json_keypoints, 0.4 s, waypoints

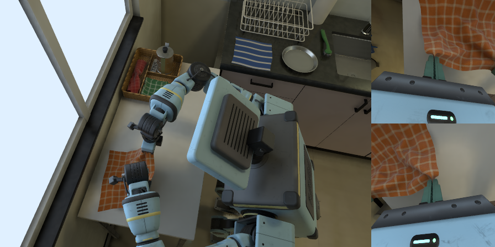R 525 -33 129, 2 0 -100, -1 -100 0, 2. L 522 152 134, 2 0 -100, -1 -100 0, 2. Base. Camera 368 420 1183, 3 -50 -87, -98 -19 7
{"right": {"points": [522.1, -33.3, 248.8, 524.7, -22.4, 128.8, 524.6, -44.3, 128.8]}, "left": {"points": [519.7, 152.2, 253.9, 522.4, 140.9, 133.9, 522.6, 162.8, 133.8]}, "base": [0.0, 0.0, 0.000]}

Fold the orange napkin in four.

{"right": {"points": [511.3, -72.0, 298.8, 512.0, -62.3, 178.8, 512.0, -82.3, 178.8]}, "left": {"points": [510.2, 115.9, 301.9, 510.8, 104.8, 182.0, 510.9, 125.0, 181.9]}, "base": [0.0, -0.5, 0.000]}
